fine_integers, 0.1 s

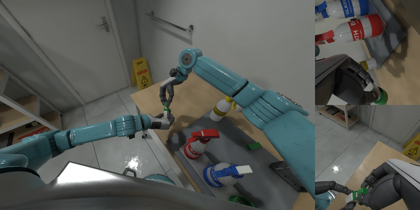R 458 35 999, -55 -9 -83, 55 70 -44, 8, tips 16 35 124, 22 61 125, 4 56 125. L 417 28 943, 85 -16 -51, 18 98 -1, 13, tips 15 -30 124, 20 -60 124, 3 -55 126. Base. Camera 129 15 1396, 61 12 -78, 20 -98 0
45830,3546,99859,-9642,-24260,4118,836,1571,3526,12365,2154,6121,12545,401,5604,12482,41651,2780,94339,1874,20951,-1208,1286,1455,-2963,12440,2042,-5953,12424,313,-5544,12571,0,0,0

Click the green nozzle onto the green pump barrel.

45764,3529,99730,-9632,-24256,4137,0,1710,4793,11924,2054,5021,12145,394,5278,12401,41762,2801,94462,1886,20867,-1182,0,1440,-4533,12005,2014,-5383,12186,440,-4464,12002,-2,-3,-3
